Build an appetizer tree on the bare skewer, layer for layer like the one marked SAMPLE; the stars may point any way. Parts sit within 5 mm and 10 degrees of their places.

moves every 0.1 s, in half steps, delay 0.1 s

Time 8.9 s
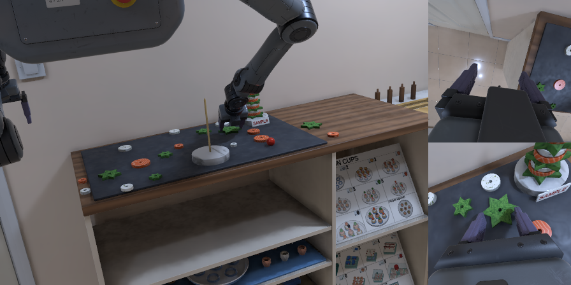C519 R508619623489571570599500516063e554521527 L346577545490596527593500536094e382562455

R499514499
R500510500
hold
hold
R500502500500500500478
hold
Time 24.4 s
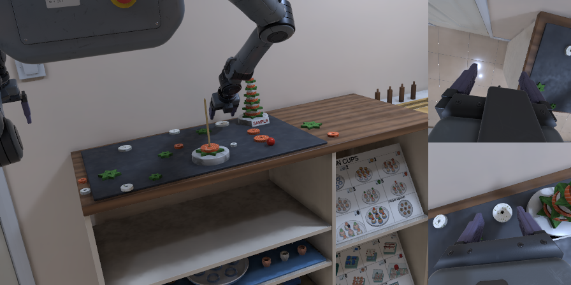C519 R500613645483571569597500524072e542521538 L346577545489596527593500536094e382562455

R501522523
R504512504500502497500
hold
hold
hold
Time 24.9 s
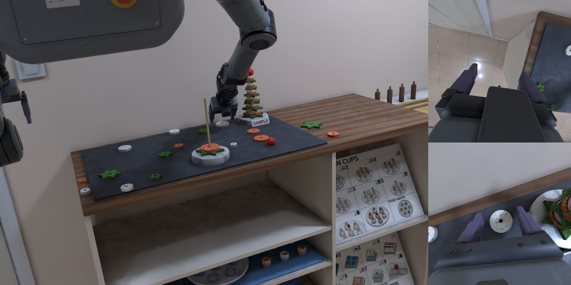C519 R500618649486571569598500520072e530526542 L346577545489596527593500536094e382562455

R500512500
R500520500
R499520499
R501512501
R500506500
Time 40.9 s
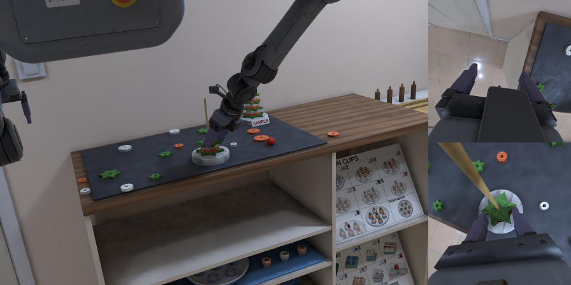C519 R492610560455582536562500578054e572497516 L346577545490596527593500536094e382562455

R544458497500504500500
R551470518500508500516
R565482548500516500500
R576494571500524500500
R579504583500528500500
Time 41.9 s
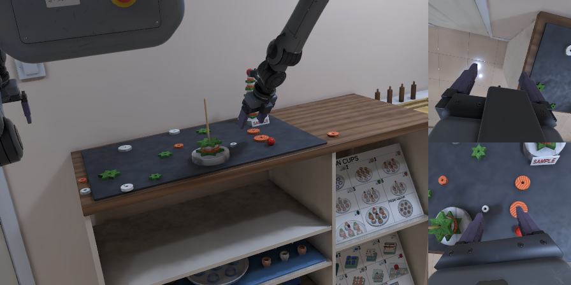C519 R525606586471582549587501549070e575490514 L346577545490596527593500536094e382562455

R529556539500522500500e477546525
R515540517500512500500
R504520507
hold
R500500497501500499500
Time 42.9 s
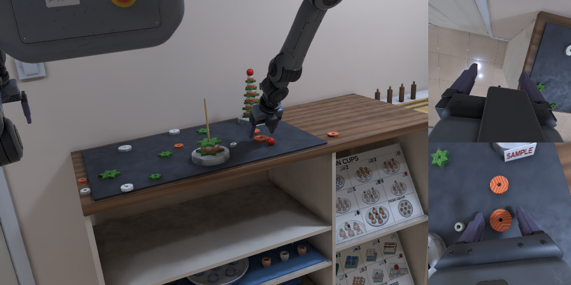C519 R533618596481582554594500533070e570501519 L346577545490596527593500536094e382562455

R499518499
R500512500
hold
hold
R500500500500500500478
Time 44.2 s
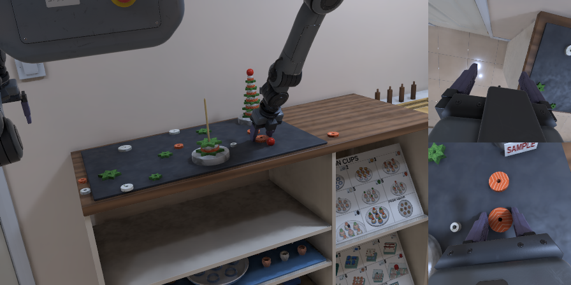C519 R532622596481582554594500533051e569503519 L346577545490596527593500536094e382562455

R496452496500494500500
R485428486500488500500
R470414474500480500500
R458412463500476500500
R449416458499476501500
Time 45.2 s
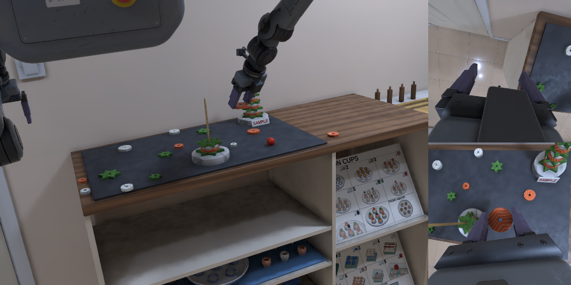C519 R514585580465582545579500562051e578478508 L346577545490596527593500536094e382562455

R427438453499478501500
R422452451499480501500
R425468454500482500500
R438484464500488500500
R457498476500494500500
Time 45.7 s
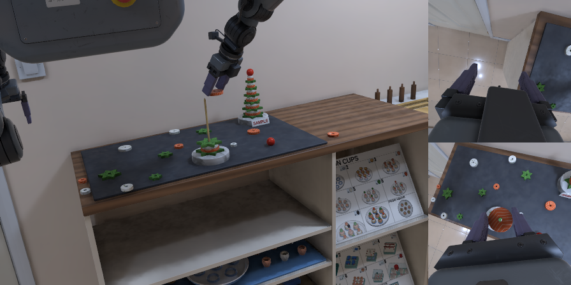C519 R494570567457582538565500576051e578474506 L346577545490596527593500536094e382562455

R477502487
R493500496499498501500
hold
hold
R499506501
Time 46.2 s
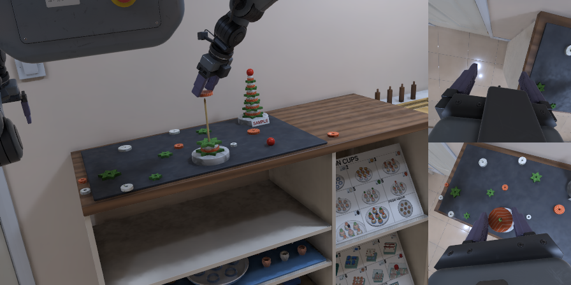C519 R488570563455582536562500578051e578476508 L346577545490596527593500536094e382562455

R500512503
R500518503
R500526500
R500536497
R500546500
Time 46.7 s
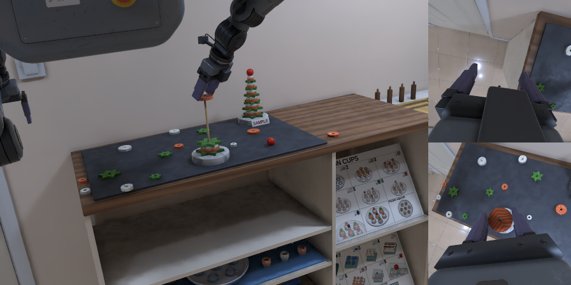C519 R488574564455582535562500578051e577478509 L346577545490596527593500536094e382562455

R501562501
R500578500
R499584499
R500584500
R501572499
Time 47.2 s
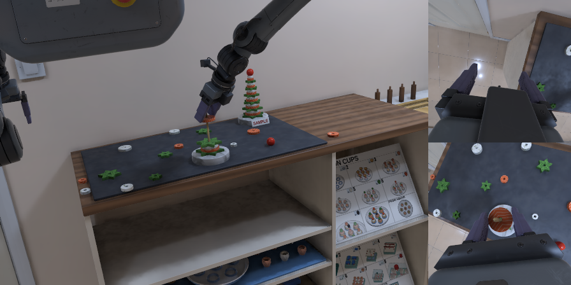C519 R487592564455582535562501578051e575489514 L346577545489596527593500536094e382562455

R501558499
R500542500e488524513
R500528500501500499514
hold
hold
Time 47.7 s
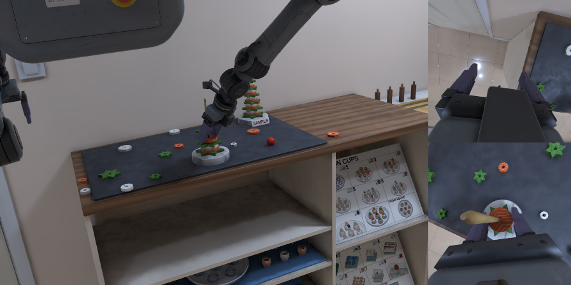C519 R487607564455582536562500578051e571499518 L346577545489596527593500536094e382562455

R500500500
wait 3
R500500500
hold
hold
R511478491
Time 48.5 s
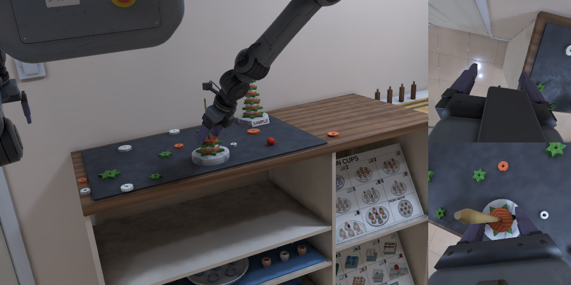C519 R487608564455582536562500578065e571499518 L346577545490596527593500536094e382562455

R522456482
R521442487500502500500
R507436498
R481432518499504501500
R453432535500506500500
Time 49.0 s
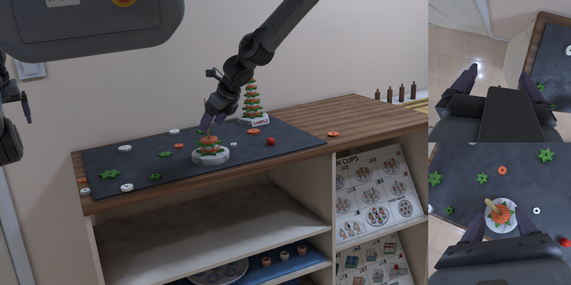C519 R491596561456582537563500578065e575489513 L346577545490596527593500536094e382562455

R429444546500506500500
R417460550500508500500
R411476553500510500500
R407488552500512500500
R405498551500514500500
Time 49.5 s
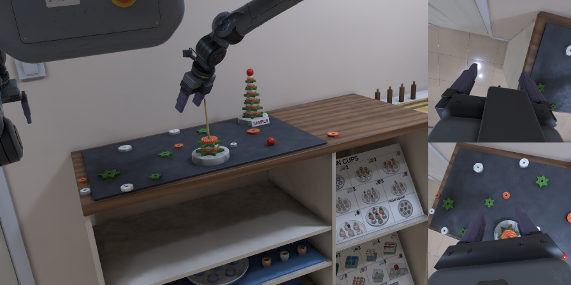C519 R472582573458582540568500573065e568497523 L346577545489596527593500536094e382562455

R407506549500514500500
R407518546500514500500e411554562
R408524545500516500500
R412532544500516500500
R413540542500516500500
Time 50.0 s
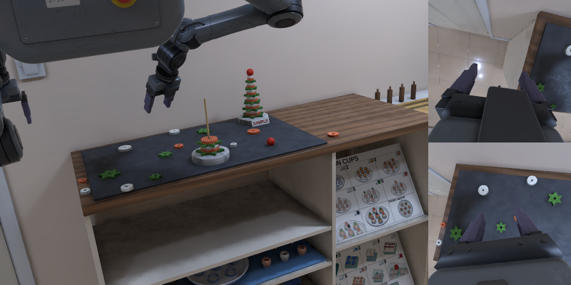C519 R446585587464582545578500563065e545514540 L346577545489596527593500536094e382562455

R416548539501518499500
R419554539501518499500
R425562536500518500500
R432570534500516500500
R443580528500514500500
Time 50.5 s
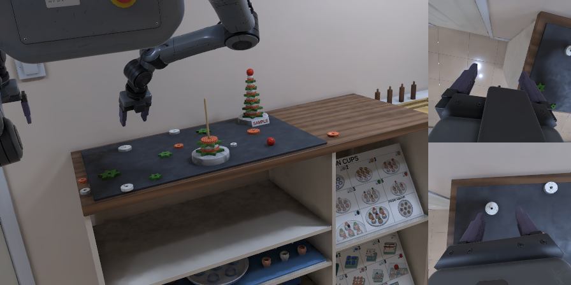C519 R422599598472582550587500549065e517526546 L346577545489596527593500536094e382562455

R453580524501514501500
R471566516503510500500
R489544509503506500500
R500522506
hold
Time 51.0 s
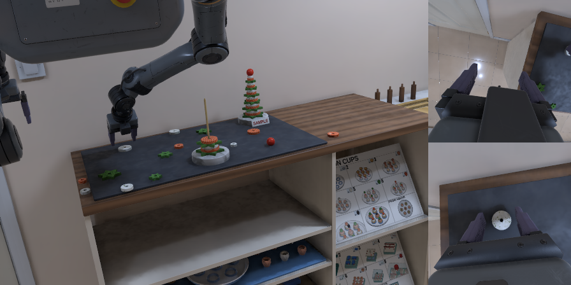C519 R411617604478582553592500539065e497532544 L346577545489596527593500536094e382562455

R500502500
hold
R501502499
R501510499
R500520497
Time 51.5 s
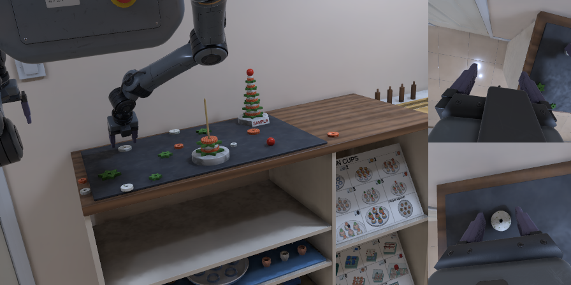C519 R411618604478582553592500539065e497533544 L346577545490596527593500536094e382562455

R500518497
R500512500
hold
hold
R500500500499500499478
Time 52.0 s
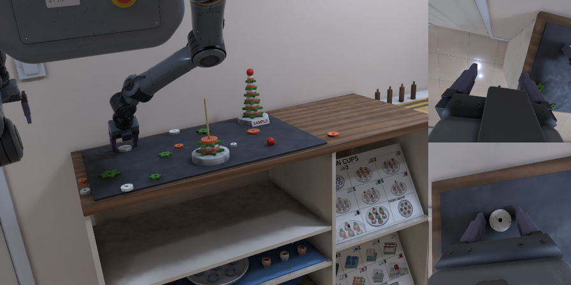C519 R411622604478582553592500539065e495534543 L346577545490596527593500536094e382562455

hold
R500500500
hold
hold
hold
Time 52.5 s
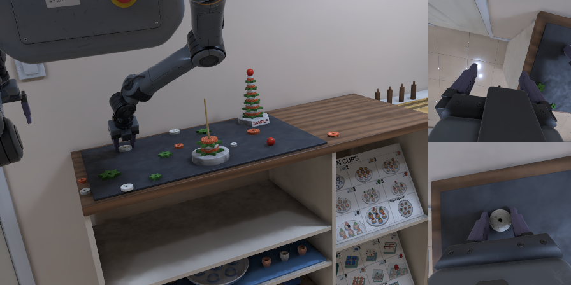C519 R411622604478582553592499539046e495534543 L346577545490596527593500536094e382562455

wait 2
R503476500
R507450496500498500500
R525428488500494503500
R545420476499490501500
R563424469500488500500
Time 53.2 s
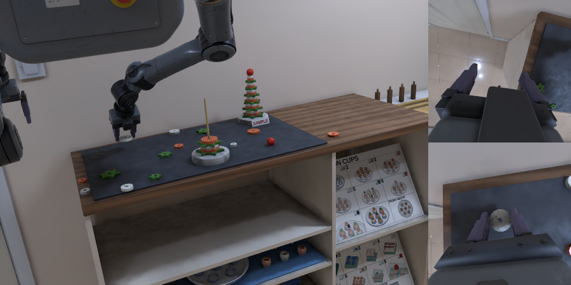C519 R415610601476582552591500542046e503531545 L346577545490596527593500536094e382562455

R571430463500486500500
R577438457499484499500
R579442457499484499500
R582448457500484500500
R584450455500482500500
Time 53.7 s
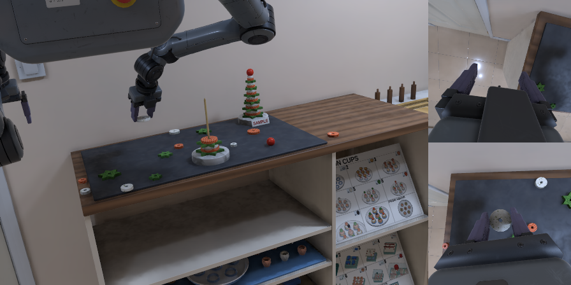C519 R436591590469582549584500554046e530522544 L346577545490596527593500536094e382562455

R585452454500482500500
R585452454497482500500
R588456454497482500500
R589458455500482500500
R589460452500482500500
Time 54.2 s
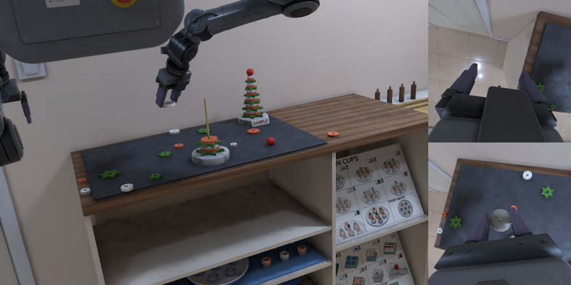C519 R460578578461582543574500568046e557506533 L346577546490596528593500536094e382562455

R589462452499484501500
R591468454499486501500
R585476457500488500500
R564490467500490500500
R539500479
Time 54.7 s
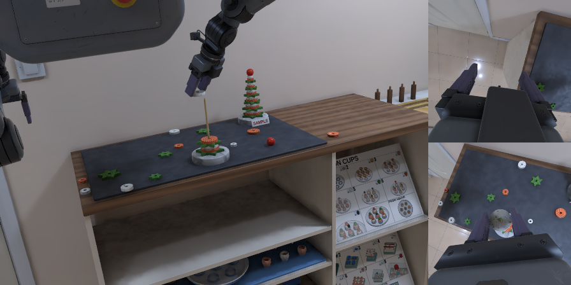C519 R484570565456582537564500577046e576482512 L346577545490596527593500536094e382562455

R517502491500498500500
hold
hold
R500506500
R500512500
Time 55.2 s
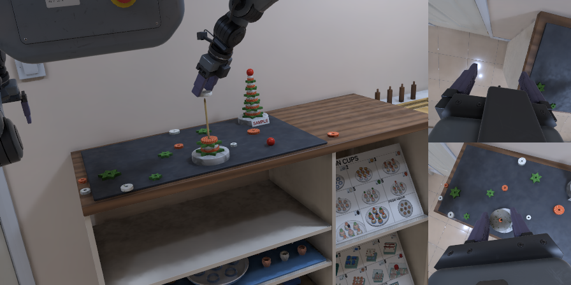C519 R487570563455582536563500578046e578477508 L346577545490596527593500536094e382562455

R500518500
R500526500
R500542500
R499558501
R500580500
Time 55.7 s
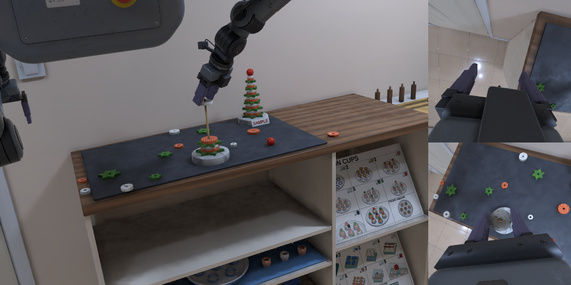C519 R487579563455582536563500578046e577480510 L346577545490596527593500536094e382562455

R500596500
R501592499
R501578499
R500558500
R500538500500500500514
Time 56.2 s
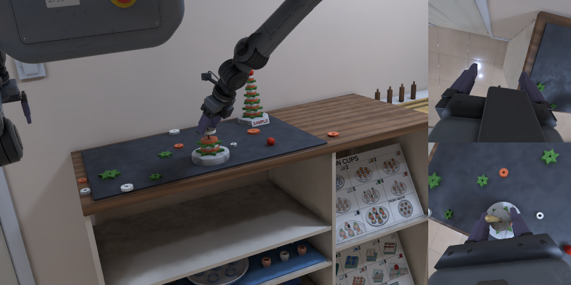C519 R487602563455582536563500578046e573494516 L346577545489596527593500536094e382562455

R500518500
hold
R500500500
hold
hold
R511478491
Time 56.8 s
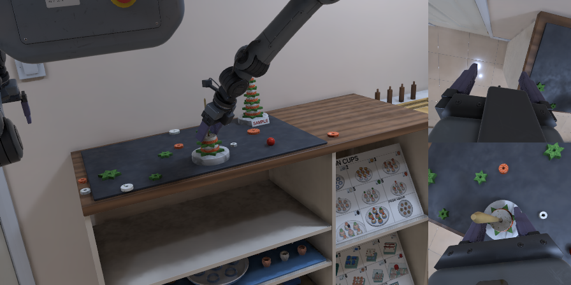C519 R487605563455582536563500578060e572498517 L346577545490596527593500536094e382562455

R522460480
R529458469
R523466458500498500492
R504488443
R484514433500496500500
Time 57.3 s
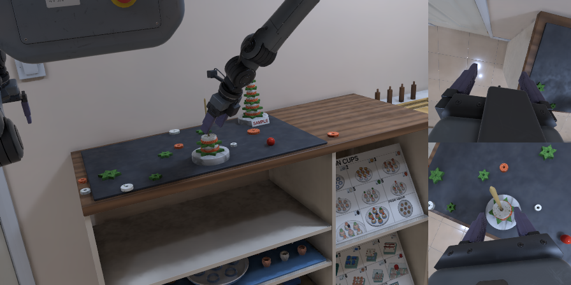C519 R492597557455582536562500578060e576488512 L346577545490596527593500536094e382562455

R453532439500496500500
R428540451500496500500
R410538467500494500500e465584531
R403534480500492500500e456584535
R399526496500492500500
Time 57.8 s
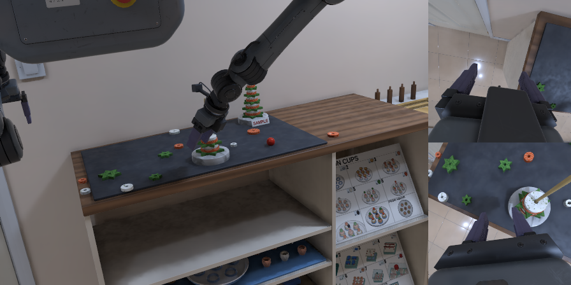C519 R478605542454582534559500581052e572501516 L346577545489596527593500536094e382562455

R397522501500492500500
R396518509500492500500
R394516510500494500500
R396512511500494500500
R397512510500492500500
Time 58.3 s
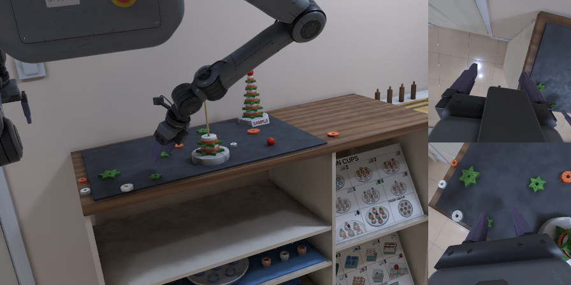C519 R449611543451582531553500585052e555522525 L346577545489596527593500536094e382562455

R397510510500492500500
R398512506499492499500
R407516497500494500500
R422522489500496500500
R453522489
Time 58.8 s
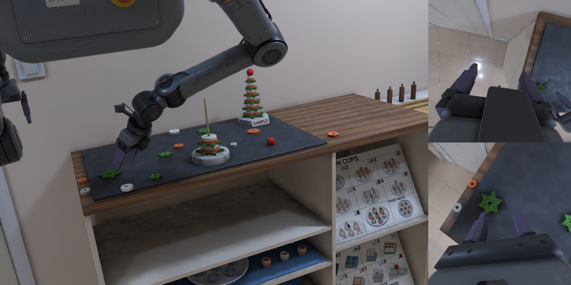C519 R421615544449582527547500588052e532536532 L346577546489596527593500536094e382562455

R481516493500498500500
hold
R501504499
hold
R500500500
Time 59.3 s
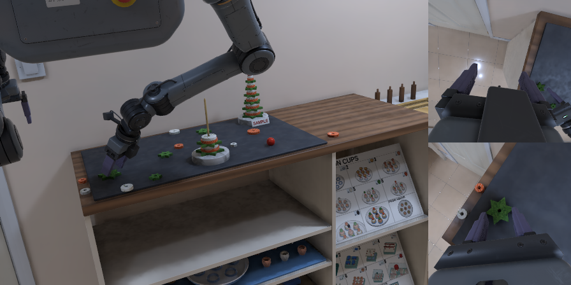C519 R414618543449582526545500589052e526539531 L346577545490596527593500536094e382562455

hold
R500510500
R501518499
R501518499
R501512501
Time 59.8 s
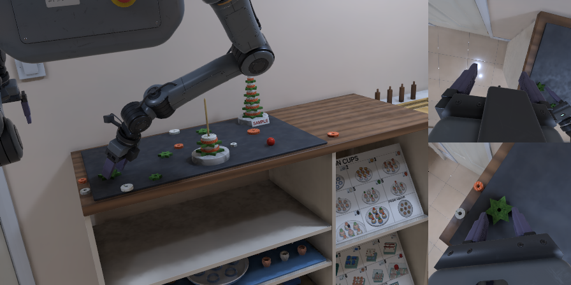C519 R414621542449582526545500589052e525540531 L346577545490596527593500536094e382562455

R499506501
hold
R500500500500500500479
hold
hold
hold
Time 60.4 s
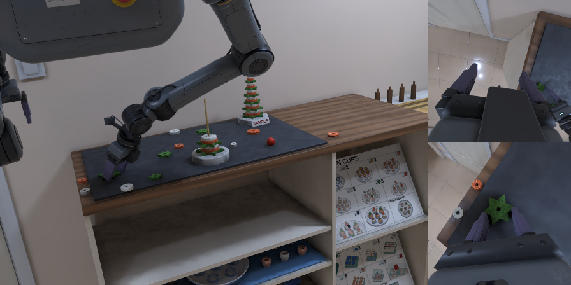C519 R414622543449582526545500589044e525540531 L346577545490596527593500536094e382562455

hold
hold
hold
R500500500500500500496
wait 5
R501476501500502500500
R506452503
R524432512500504500500
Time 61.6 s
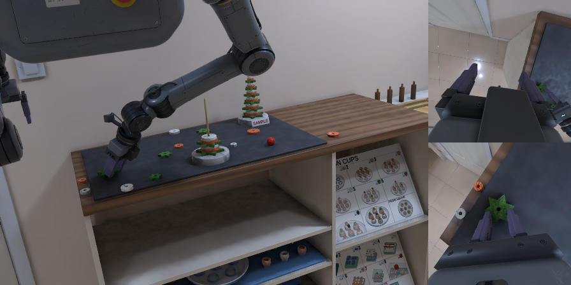C519 R415618543449582526546500589035e526540531 L346577545490596527593500536094e382562455

R543420521500506500500
R560422527500508500500
R569428529500508500500
R576434530500506500500
R580440532500506500500
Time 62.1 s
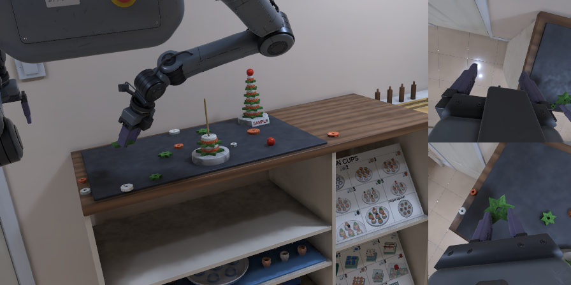C519 R429598549451582530551500586035e540529533 L346577545490596527593500536094e382562455

R584444530499508499500
R586446529499508499500
R587448527500506500500
R590450524500506500500
R593452521500506500500
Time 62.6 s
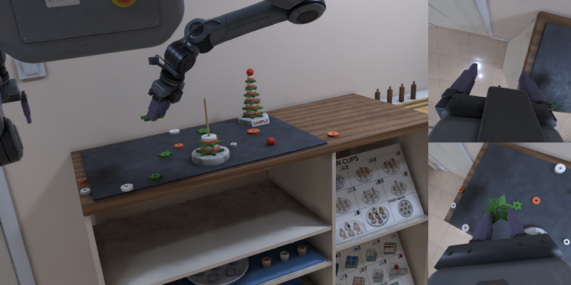C519 R453582557453582533557500582035e559510529 L346577545490596528593500536094e382562455

R594456520500506500500
R595460516500506500500
R595464510500504500500
R593472503500504500500
R589482496500504500500
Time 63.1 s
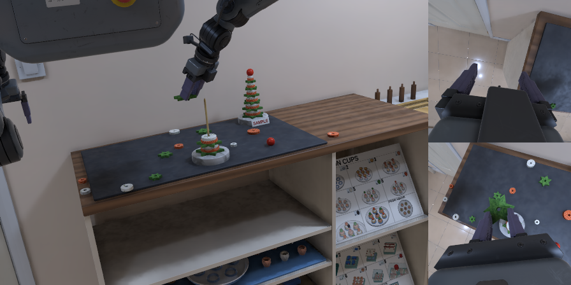C519 R480571561455582535561500579035e575485514 L346577545490596527593500536094e382562455

R565496493e517448450
R535506492e506476476
R513506495e503490491
R506502500500502500500
R501500501
